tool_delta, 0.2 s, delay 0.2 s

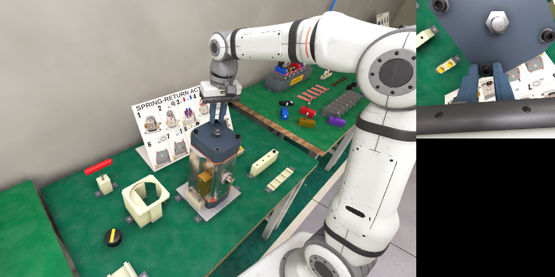R 62 409 578, 0 100 0, -96 0 -28, 19. Base. Camera 1451, 5 65 76, 100 -8 0

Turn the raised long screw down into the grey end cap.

R501500500500500496489
